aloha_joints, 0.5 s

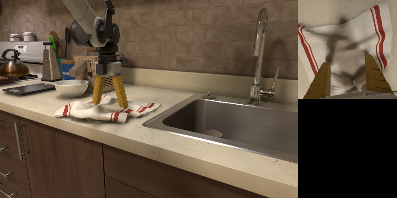R joints -61 54 126 0 90 13, 364 598 924, 0 0 -100, 74 -68 0, 106. Torso joints 169. Camera 330 -176 1152, 22 94 -25, 97 -23 0
[-1.061, 0.945, 2.194, 0.001, 1.568, 0.233, 0.95, 0.169]

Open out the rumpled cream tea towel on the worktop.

[-1.075, 0.903, 2.286, -0.001, 1.563, 0.247, 0.92, 0.169]
